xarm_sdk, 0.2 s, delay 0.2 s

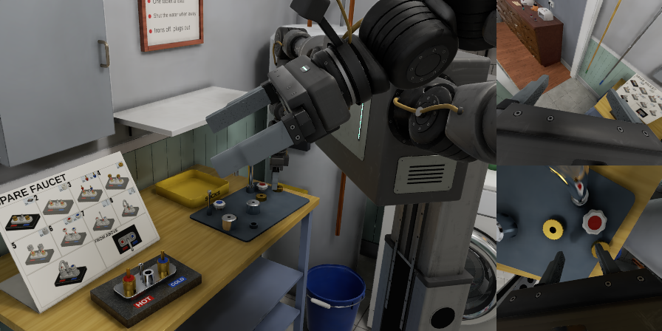R 103 -662 58, 5 0 -100, -21 -98 -1, 58. L 448 419 608, 87 -7 -48, -6 -100 4, 110. Base. Camera 509 860 758, -18 -91 -37, -98 19 2
right.set_servo_cartesian([102.8, -662.1, 57.6, -179.3, -2.9, -12.3])
right.set_gripper_position(445)
left.set_servo_cartesian([448.5, 418.6, 607.5, 175.7, -61.0, 0.1])
left.set_gripper_position(850)
base.move(0.0, 0.0, 0.0)

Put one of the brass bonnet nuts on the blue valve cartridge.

right.set_servo_cartesian([77.3, -700.3, 52.8, -180.2, -0.1, -14.4])
left.set_servo_cartesian([448.6, 418.7, 607.4, 175.7, -61.0, 0.1])
base.move(0.1, 0.0, 0.0)
